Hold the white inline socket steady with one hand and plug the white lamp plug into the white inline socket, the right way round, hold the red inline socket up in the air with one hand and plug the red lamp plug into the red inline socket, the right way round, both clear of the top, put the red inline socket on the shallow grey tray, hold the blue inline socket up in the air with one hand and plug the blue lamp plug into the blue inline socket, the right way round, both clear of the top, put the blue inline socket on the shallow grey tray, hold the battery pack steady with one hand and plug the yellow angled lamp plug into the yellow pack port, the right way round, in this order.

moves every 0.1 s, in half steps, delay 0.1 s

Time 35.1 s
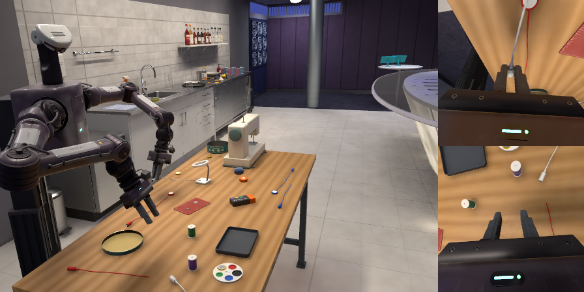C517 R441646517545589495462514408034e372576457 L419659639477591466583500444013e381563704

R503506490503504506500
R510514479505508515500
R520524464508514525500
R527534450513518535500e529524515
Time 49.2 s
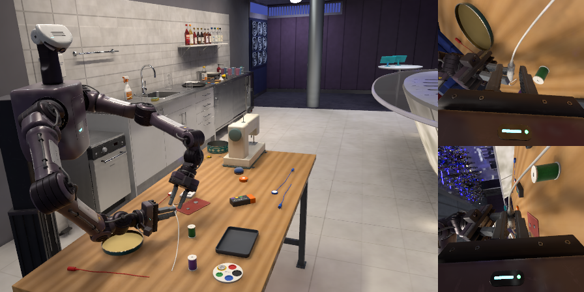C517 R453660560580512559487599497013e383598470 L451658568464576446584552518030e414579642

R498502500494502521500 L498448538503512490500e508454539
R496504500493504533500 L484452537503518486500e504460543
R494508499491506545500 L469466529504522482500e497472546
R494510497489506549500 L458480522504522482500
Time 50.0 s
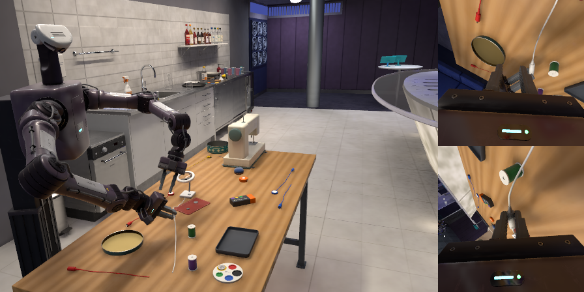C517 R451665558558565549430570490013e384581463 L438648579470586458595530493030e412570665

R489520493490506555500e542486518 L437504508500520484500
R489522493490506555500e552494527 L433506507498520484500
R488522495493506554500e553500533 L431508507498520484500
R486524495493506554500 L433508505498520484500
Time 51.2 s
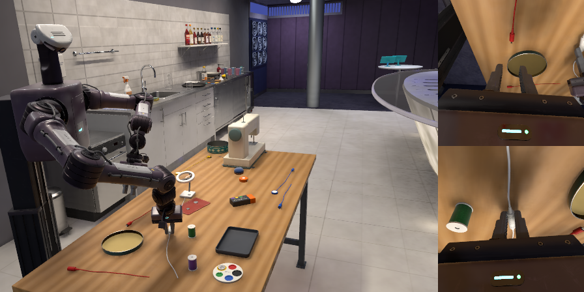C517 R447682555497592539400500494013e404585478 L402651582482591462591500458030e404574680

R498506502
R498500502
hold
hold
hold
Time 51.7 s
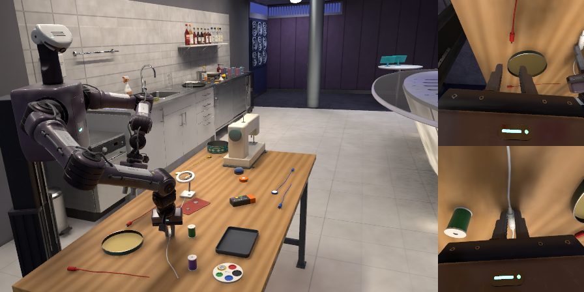C517 R447683555498592539400500494013e404585478 L403651582482591462591500458030e404574680

hold
L500500500
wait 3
R498500500500500500517
hold
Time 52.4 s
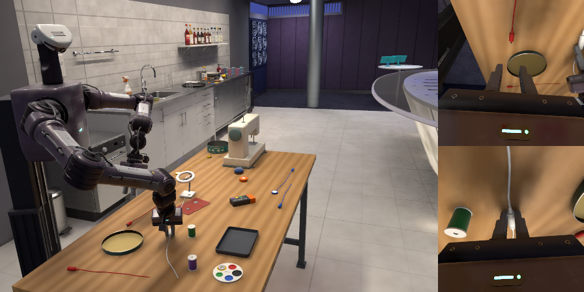C517 R447683555498592539400500494013e404585478 L403652582482591462591501458030e404574680

hold
hold
hold
hold
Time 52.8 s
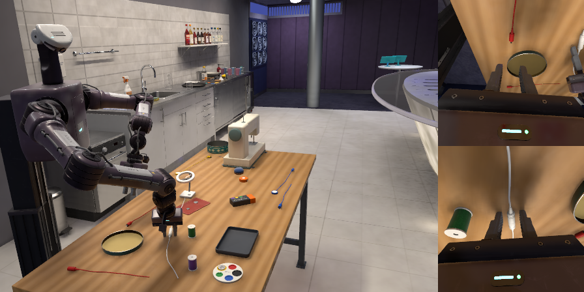C517 R447683555498592539400500494030e404585478 L403652582482591462591501458030e404574680

R496488498 L498502502500500500504
R495472489500498500500 L498506500
R490452477500490500500 L498512500
R478432462500482500500 L500518500498500500500
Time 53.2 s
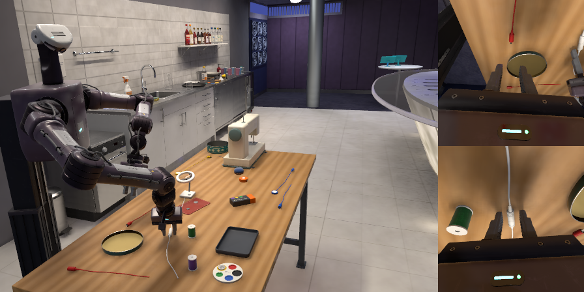C517 R446679553497592539400500492030e402582475 L403653582482591462591501458030e404575679

R459428452500470500504 L500520498
R441440446500458500500 L498518500
R430454441502454500500 L498518500
R422466440502454502500 L500518500
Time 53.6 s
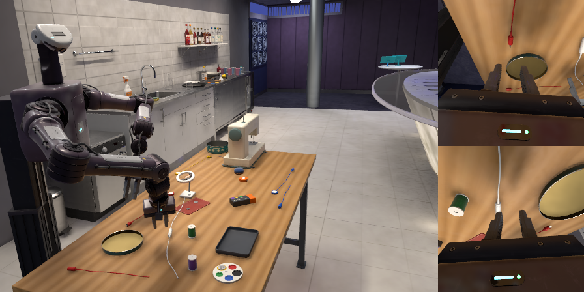C517 R437665542488592537405501467030e394574466 L403657581482590461591500458034e404577679

R416478439500456502500 L500518500
R411486441500458500500 L500520502
R407494441500458500500 L498520504
R405498440500458502500 L496520502
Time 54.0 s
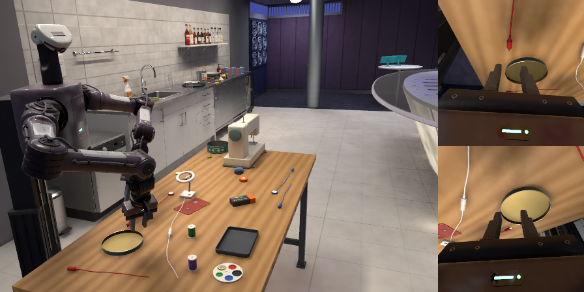C517 R418661528476592532421501438034e382569459 L404662581482590461591500458034e403580678

R407504441500460502500 L498520502
R409510445500460502500 L500520502
R409516447500458502500 L498522502
R411522449500456500500 L496524504
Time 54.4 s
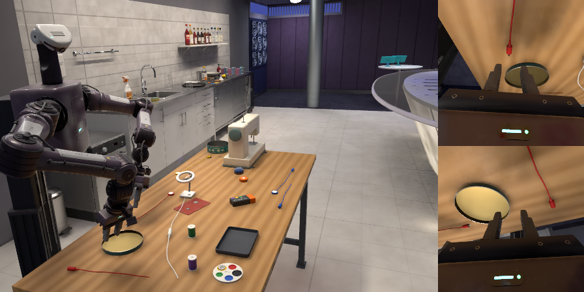C517 R397663515467592523445500417034e371565455 L403667581482590461591500458034e403582678

R414532455500456500500 L495526506
R419540462500458502500 L496526504
R434542473500468502500 L498524504
R455534483500480500500 L498520504
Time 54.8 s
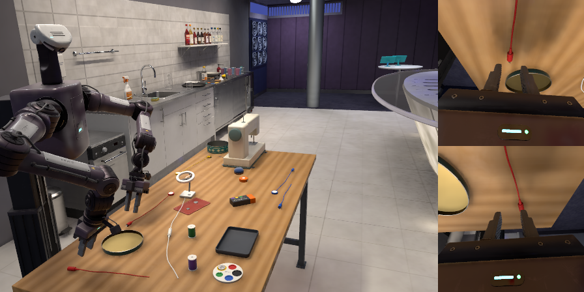C517 R379671505460591511474500403034e367564454 L403673581482590461591500458034e402585677

R477520494500490500500 L496512504
R490508499
hold
R498498502
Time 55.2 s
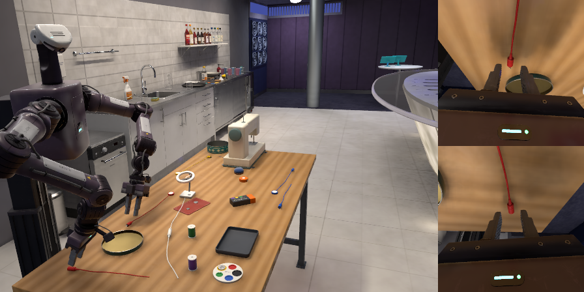C517 R375675504460591508481501402034e367565454 L403675582482590461591500458034e402586677

hold
hold
hold
hold
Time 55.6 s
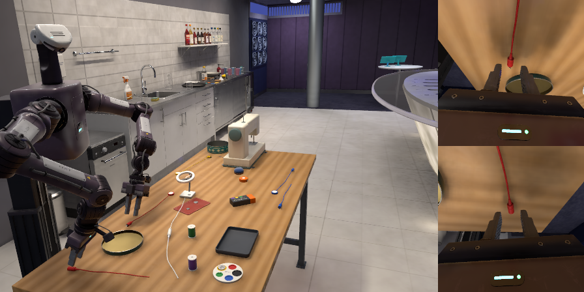C517 R375675504460591508481500402034e367565454 L403675582482590461591500458034e402586677

hold
hold
hold
hold
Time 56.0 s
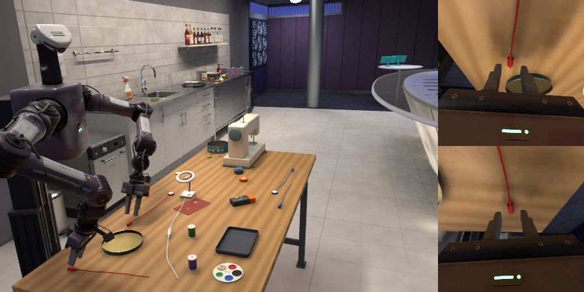C517 R375675504460591508481500402034e367565454 L403675582482590461591500458034e402586677

hold
hold
hold
hold
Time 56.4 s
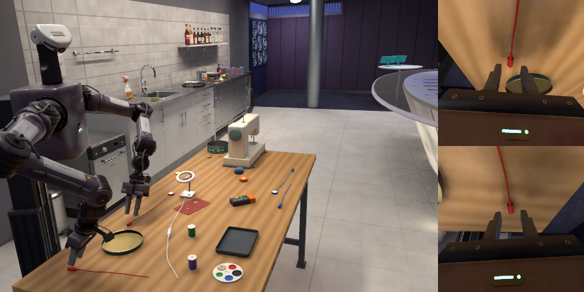C517 R375675504460591508481500402034e367565454 L403675582482590461591500458034e402586677

hold
hold
hold
hold
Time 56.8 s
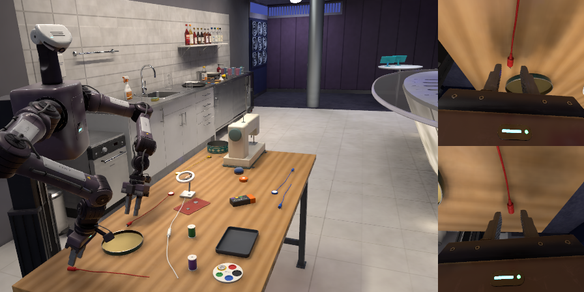C517 R375675504460591508481500402034e367565454 L403675582482590461591500458034e402586677

R492514503498496498494 L494516497500500498494
R485530505 L491532493
R483534504498498500500 L491534491
R486528503 L491528491
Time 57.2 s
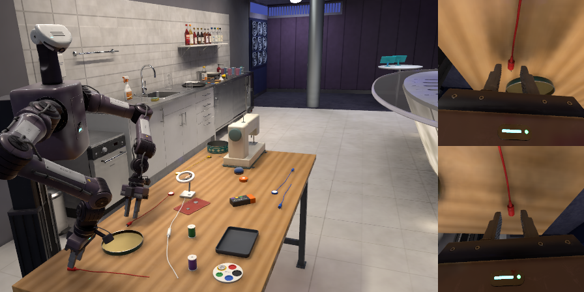C517 R373679504460591507483500402028e369567455 L402679581482591461591500458034e401589675

R490518503 L495518493
R494512503500500498472 L496510496500500500472
L496506498
R496500502
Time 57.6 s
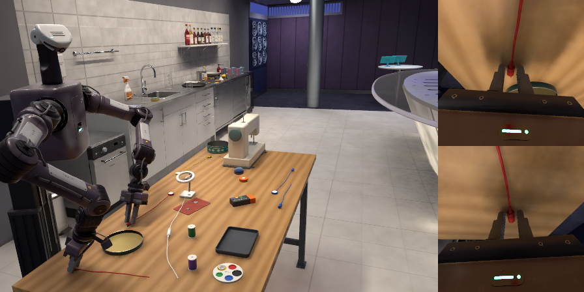C517 R371683504460592506483499401013e370569455 L401683579482591462591500458013e401591673

hold
hold
R498500502
hold
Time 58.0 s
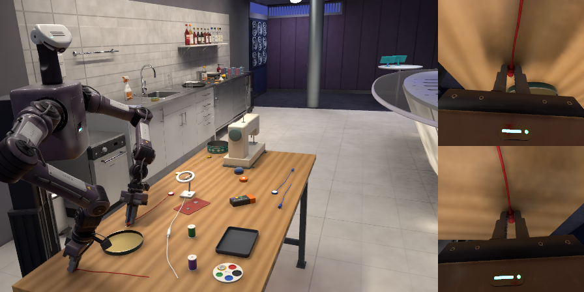C517 R371683505460592506483500401013e370568455 L401683579482591462591500458013e401591673

hold
hold
hold
hold
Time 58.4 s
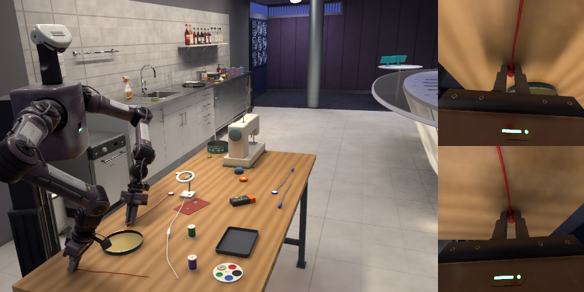C517 R371683505460592506483499401013e370569455 L401683579482591462591500458013e401591673

hold
hold
hold
hold
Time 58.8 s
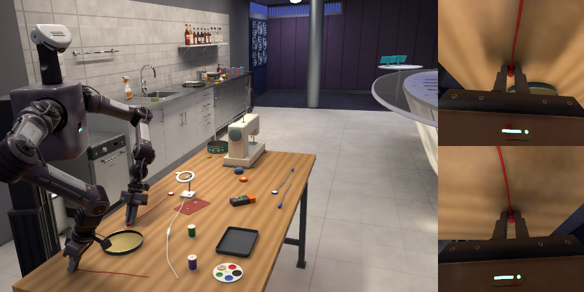C517 R371683505460592506483499401013e370569455 L401683579482591462591500458013e401591673

hold
hold
hold
hold
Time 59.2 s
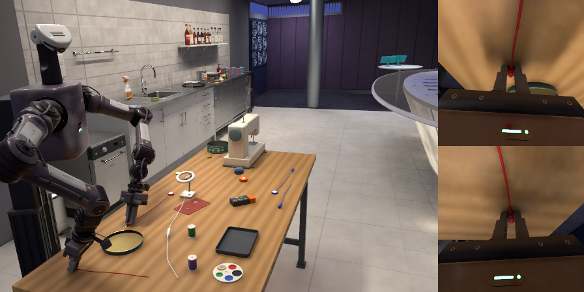C517 R371683505460592506483499401013e370569455 L401683579482591462591500458013e401591673

R502490504 L498482502
R505478507502502500500 L500458502500498498500
R515460514502504500500 L506428503498496496500e509462515
R524444522504508498500 L510406505498496496500
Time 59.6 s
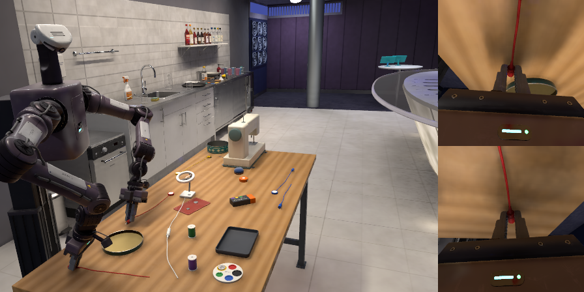C517 R372680505460591508482500402013e369567454 L401677579483591461591499459013e402586676

R533434529508512497500 L516398506499492492500
R543430534510516497500 L520400506497490490500
R548428539510518497500 L525404507497488490500
R554428544513520495500 L529410509499488488500
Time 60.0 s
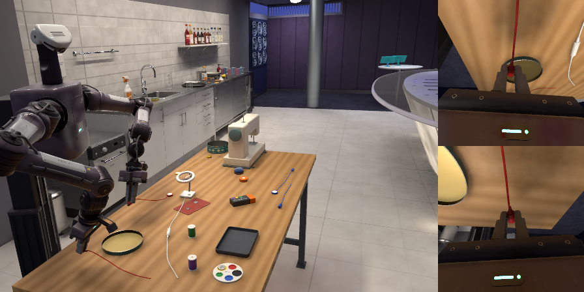C517 R381665512464592517472507404013e365562453 L406655580492591459593492465013e402576681

R558428548513520495500 L529418511499488488500e501452514
R560428548510518497500 L529422509499488490500
R562430548511516495500 L531426509499488490500
R562430548511516495500 L533432511499490490500
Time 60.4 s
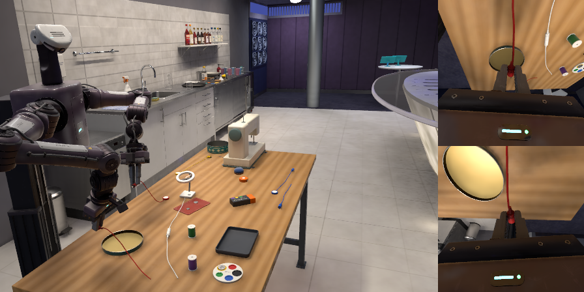C517 R395649522471591530459516410013e365561453 L413636582504591458595484474013e402566684

R561430550509516495500 L533436511499490490500
R561432550509516495500 L533440511499490490500
R561434550509516493500e533496507 L533442509499490490500
R563434551509516493500e539494508 L533444509501490488500
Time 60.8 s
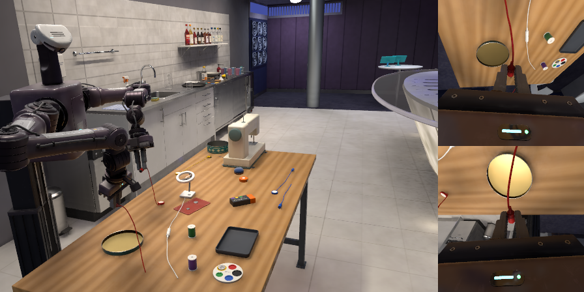C517 R409634532479590539449524417013e372561455 L421622584515590458595476482013e401559686

R563434553509516493500e543492512 L533446509501490488500
R563434553509516493500e547494513 L533448509501488490500
R565432555509518493500 L535446510501488488500
R565434555509518491500 L535450510501488488500e496454498
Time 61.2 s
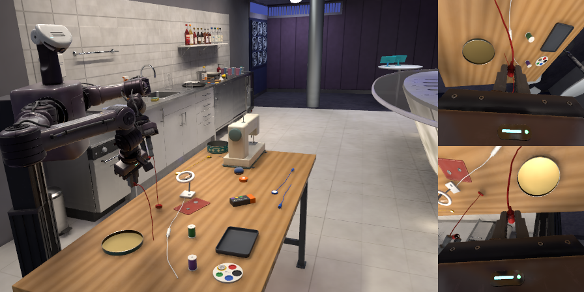C517 R424619544489588547441532426013e381560458 L429610586526588461594468490013e401553685

R565434557509518489500 L537452510501488488500e492444499
R563436557509520491500 L537452508501488488500
R562436558509522489500 L536456506501486486500
R561440558509522487500 L536460504504484484500e504464482
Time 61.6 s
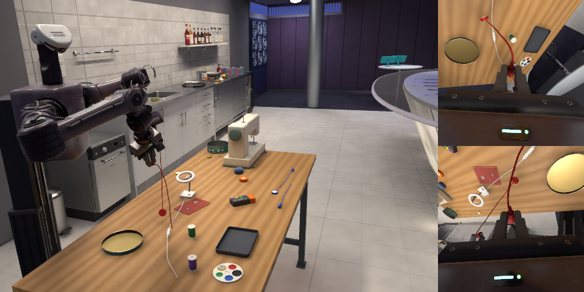C517 R439605556503585553433541438013e392558463 L438600587538586465591459499013e400543684

R554444562510526485500 L536462500504482482500e503448470
R546448561510530481500 L535466495506480480500e504442462
R531460549508528483500 L525476492506482482500e504448460
R517476532507520487500 L515484493503486486500e503464468
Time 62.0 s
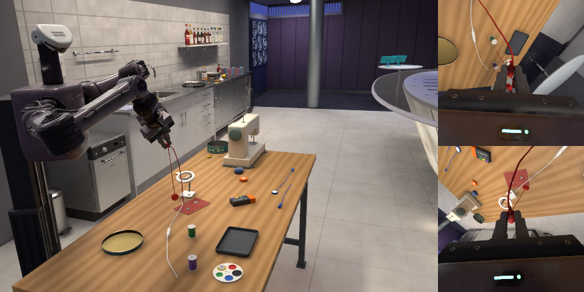C517 R451593569524579556428553456013e399555468 L446592586553581474585447509013e401531676

R506488517505510492500
R499496506 L500498502500498498500
hold
hold
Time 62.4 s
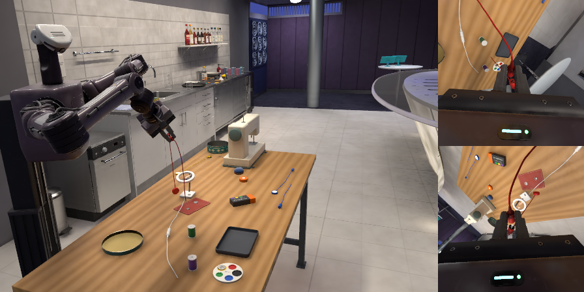C517 R453591572531577556427557463013e400555468 L448591585558578477582444513013e401529674

hold
hold
R496500500
L494498501
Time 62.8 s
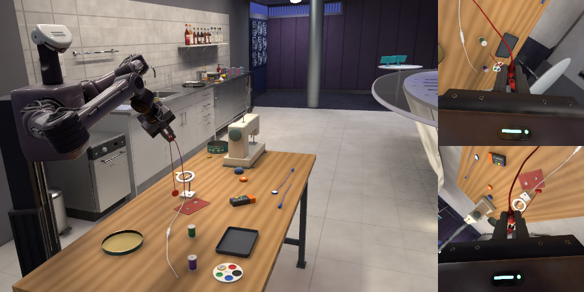C517 R453591572531577556427557462013e400556468 L448591586558578477582444513013e401529674

R496500502
hold
L498498502
hold
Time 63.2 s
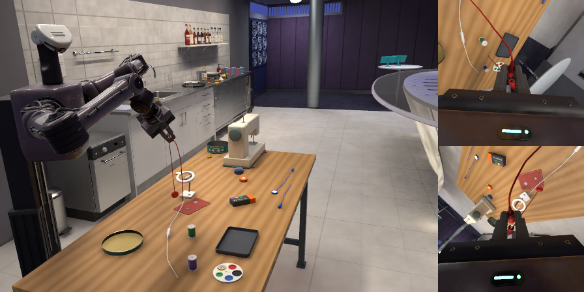C517 R453591572531577556427557462013e399556468 L448591586558578477582444513013e401529674

hold
hold
hold
hold
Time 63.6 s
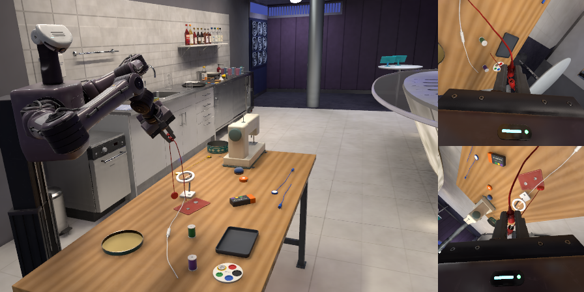C517 R453591572531577556427557462013e399556468 L448591586558578477582444513013e401529674

hold
hold
hold
hold
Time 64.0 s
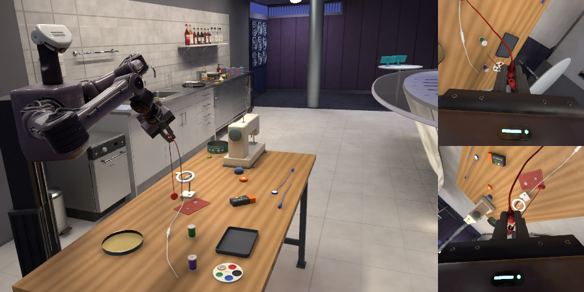C517 R453591572531577556427557462013e399556468 L448591586558578477582444513013e401529674

hold
hold
hold
hold
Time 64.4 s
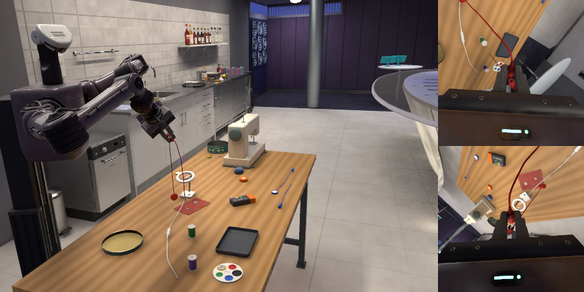C517 R453591572531577556427557462013e399556468 L448591586558578477582444513013e401529674

hold
hold
hold
hold
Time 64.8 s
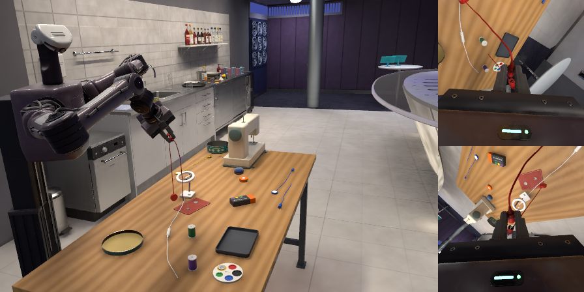C517 R453591572531577556427557462013e399556468 L448591586558578477582444513013e401529674

hold
hold
hold
hold
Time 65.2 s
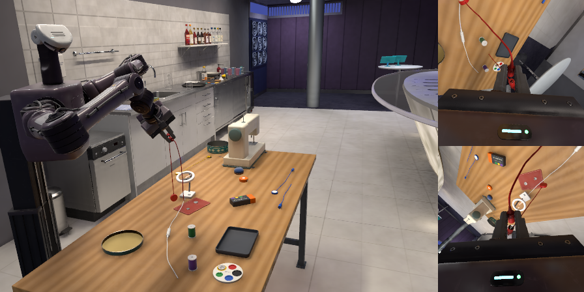C517 R453591572531577556427557462013e399556468 L448591586558578477582444513013e401529674

hold
hold
hold
hold
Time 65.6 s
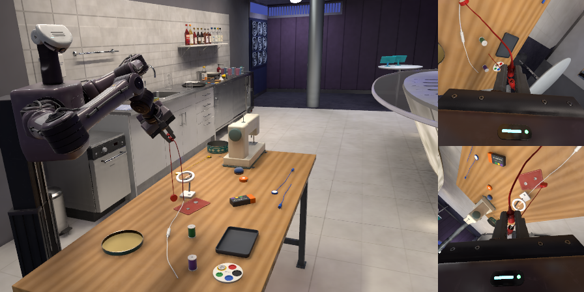C517 R453591572531577556427557462013e399556468 L448591586558578477582444513013e401529674

hold
hold
hold
R510498505502502496500 L510498503496496504500
R525498507507506491500 L526498503491490509500
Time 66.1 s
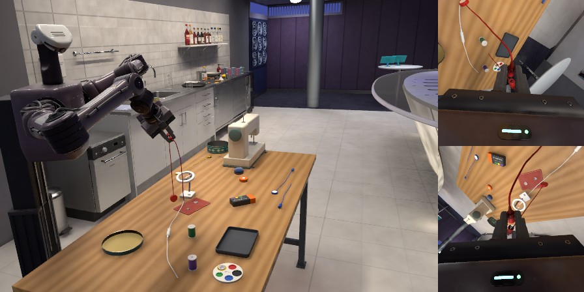C517 R453591572532576556427558463013e400556468 L448591585557579477582444513013e401529674

R539498510510508485500 L540498504487486513500
R547496511512508481500 L548498505482482514500
R537496508512506483500 L538498504483484512500
R524496504509506489500 L522498504489490509500
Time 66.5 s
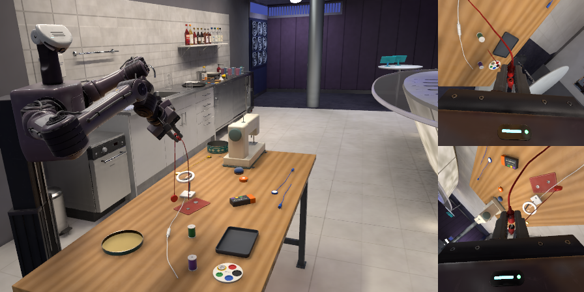C517 R462591573543568560433568471013e398559467 L458591586552582475585455528013e403533675

R508496505505504492500 L508496503493494505500
L498498502498498502500
hold
hold
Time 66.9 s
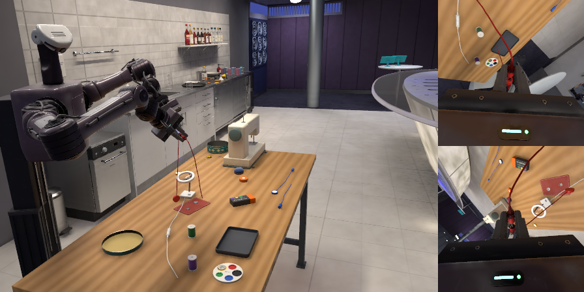C517 R465591574547564561435572475013e398560467 L460591586550582473585459533013e403534675

hold
R498498502
R498496502 L498498502
L498498502
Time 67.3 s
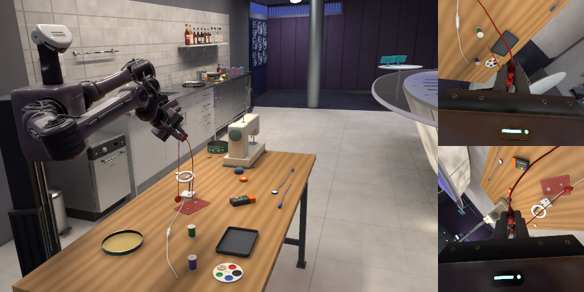C517 R465591574547564561435572475013e398560467 L460591586550583474585459533013e403534675

hold
hold
hold
hold
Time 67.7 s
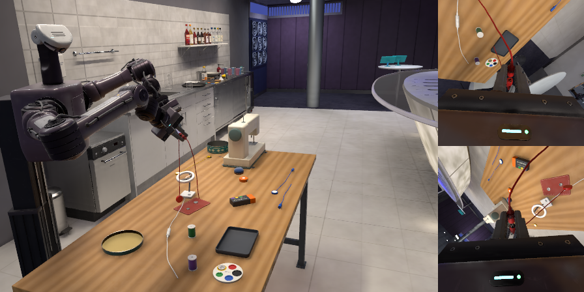C517 R465591574547564561435572475013e398560467 L460591586550582474585459533013e403534675

hold
hold
hold
hold
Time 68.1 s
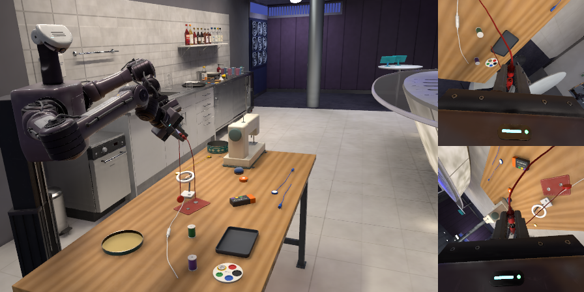C517 R465591574547564561435572475013e398560467 L460591586550582474585459533013e403534675

hold
R498498502
hold
hold
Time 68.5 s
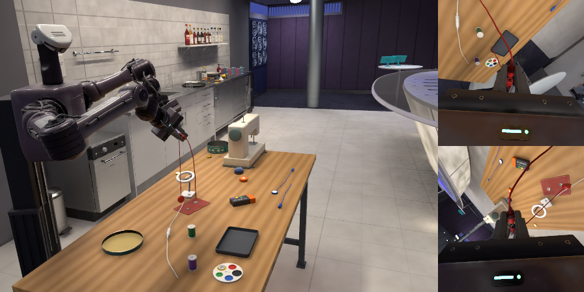C517 R465591574547564561435572475013e398560467 L460591586550582474585459533013e403534675

hold
hold
hold
hold
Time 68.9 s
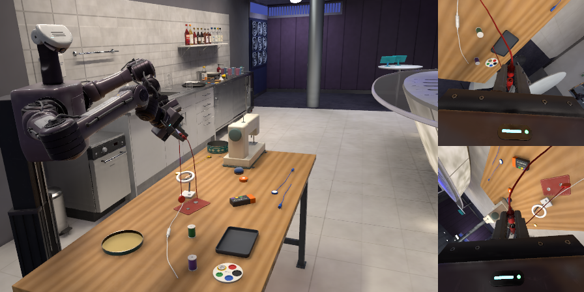C517 R465590574547564561435572475013e398560467 L460591586550582474585459533013e403534675

hold
hold
hold
hold
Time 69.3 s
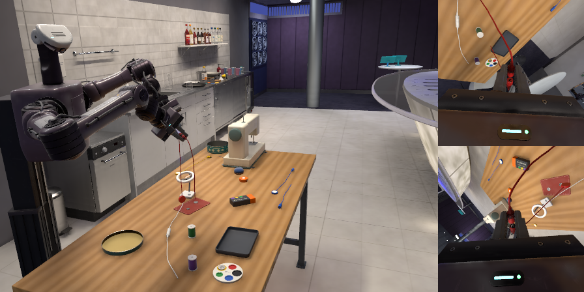C517 R465590574547564561435572475013e398560467 L460591586550582474585459533013e403534675

hold
hold
hold
L500498496
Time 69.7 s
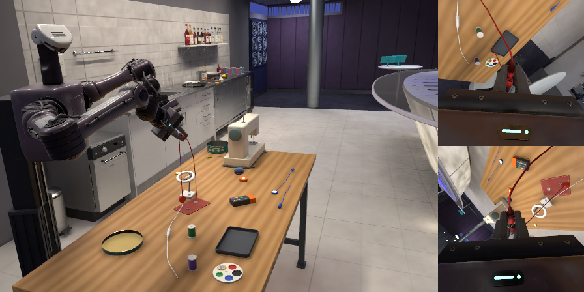C517 R465590574547564561435572475013e398560467 L460591586550582474585459533013e403534675

L503498490498500498500
L501498490
L499498492
L501498494
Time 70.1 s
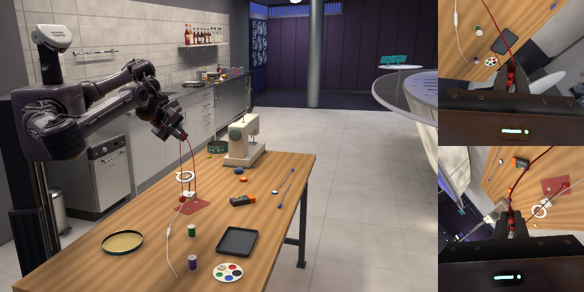C517 R465591574547564561435572475013e398560467 L461591584551582473585459533013e404534673

R496498504 L501498494
R495498508 L501498490498500500500
R495498512502498500500 L503498488
R493498513 L504498484
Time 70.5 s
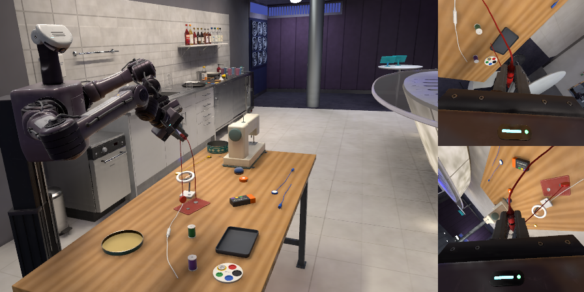C517 R465591574548564560435572475013e398560467 L462591582551582473585459534013e405534671

R490498515504496502500 L502498482496502498500
R488496519 L502496482
R488496519502494500500 L501496486e503498494
hold
